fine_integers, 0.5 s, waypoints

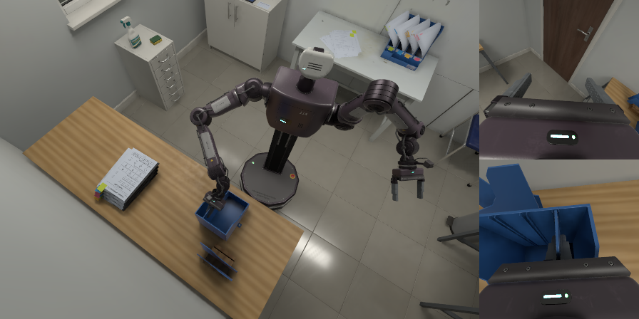R 641 -260 945, 69 -17 -70, -23 -97 0, 4. L 344 556 1292, 79 36 -50, 46 -88 10, 110. Base. Camera 902 -31 2256, -43 -13 -89, -34 94 3
64135,-26025,94517,27975,-3289,11678,375,34419,55562,129215,-25005,-6913,-14837,11000,0,0,0

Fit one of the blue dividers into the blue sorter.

64156,-25986,94217,27987,-3270,11578,1519,34512,55540,129208,-24996,-6901,-14838,11000,16,-7,0
